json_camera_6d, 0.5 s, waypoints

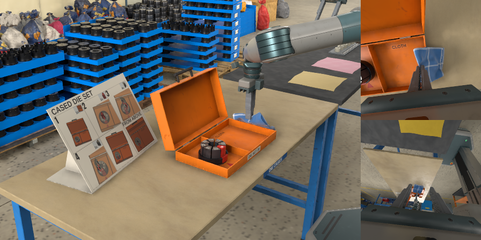R 702 -486 2168, -41 90 -18, 79 25 -55, 60. L 278 -18 1786, 0 91 40, 59 -33 74, 3. Base. Camera 1589, 0 -92 -40
{"right": {"position": [0.702, -0.486, 2.168], "rotation": [0.453, 0.368, 0.812, 0.794, 0.248, -0.555], "gripper": 0.060}, "left": {"position": [0.278, -0.018, 1.786], "rotation": [-0.806, -0.236, 0.543, 0.593, -0.329, 0.735], "gripper": 0.003}, "base": [0.000, 0.000, 0.000]}

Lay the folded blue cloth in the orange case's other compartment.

{"right": {"position": [0.702, -0.486, 2.168], "rotation": [0.453, 0.368, 0.812, 0.794, 0.247, -0.555], "gripper": 0.060}, "left": {"position": [0.217, 0.048, 1.725], "rotation": [-0.806, -0.238, 0.542, 0.592, -0.326, 0.737], "gripper": 0.000}, "base": [0.000, 0.000, 0.000]}
